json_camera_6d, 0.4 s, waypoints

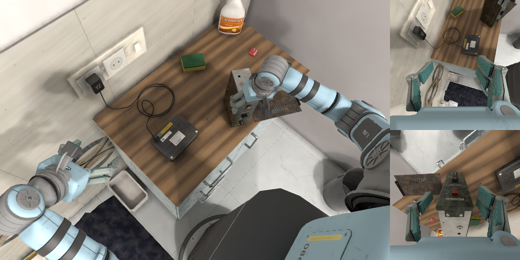R 180 -86 885, -6 26 96, -98 18 -11, 94. L -237 60 633, 18 -28 94, 87 48 -2, 92. Camera 952, 4 -39 -92
{"right": {"position": [0.180, -0.086, 0.885], "rotation": [0.204, 0.947, -0.247, -0.977, 0.182, -0.110], "gripper": 0.094}, "left": {"position": [-0.237, 0.060, 0.633], "rotation": [0.451, -0.831, -0.326, 0.875, 0.484, -0.022], "gripper": 0.092}}

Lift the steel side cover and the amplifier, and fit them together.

{"right": {"position": [0.182, -0.095, 0.860], "rotation": [0.204, 0.947, -0.247, -0.977, 0.182, -0.110], "gripper": 0.094}, "left": {"position": [-0.237, 0.060, 0.633], "rotation": [0.451, -0.831, -0.327, 0.875, 0.484, -0.022], "gripper": 0.092}}
